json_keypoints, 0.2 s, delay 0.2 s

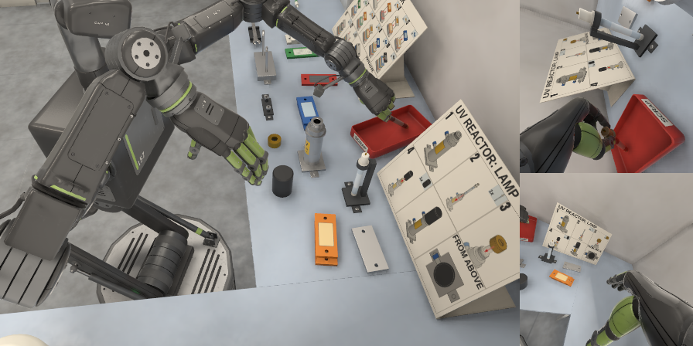R 360 -169 416, 0 0 -100, 100 0 0, 96, tips 15 -12 123, 21 106 124, 4 106 125, -13 107 122, -28 104 102. L 644 349 109, 48 38 -79, -64 77 -1, 4, tips 15 -34 124, 15 -61 125, 7 -45 64, -10 -43 57, -22 -41 52. Base. Camera 524 -582 937, -16 60 -78, 97 25 0
{"right": {"points": [360.0, -169.1, 535.8, 301.7, -169.3, 415.9, 417.7, -169.3, 415.6], "thumb": [14.9, -12.0, 123.1], "index": [21.1, 105.7, 124.2], "middle": [3.9, 106.3, 125.3], "ring": [-12.5, 106.7, 121.6], "little": [-28.2, 104.4, 102.2]}, "left": {"points": [587.5, 303.8, 204.7, 636.7, 358.5, 109.2, 652.3, 339.6, 109.5], "thumb": [15.0, -33.7, 124.0], "index": [15.4, -61.5, 125.0], "middle": [6.6, -44.7, 63.7], "ring": [-10.1, -42.7, 57.1], "little": [-21.5, -41.3, 51.7]}, "base": [0.0, 0.0, 0.000]}

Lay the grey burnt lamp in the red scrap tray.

{"right": {"points": [359.9, -168.9, 535.8, 301.8, -169.1, 415.9, 417.8, -169.1, 415.7]}, "left": {"points": [588.7, 301.6, 188.3, 630.6, 348.7, 85.7, 643.5, 333.5, 85.9], "thumb": [15.3, -39.5, 122.5], "index": [16.9, -55.9, 123.8], "middle": [6.6, -44.8, 63.9], "ring": [-10.3, -42.8, 57.1], "little": [-21.1, -41.3, 51.7]}}
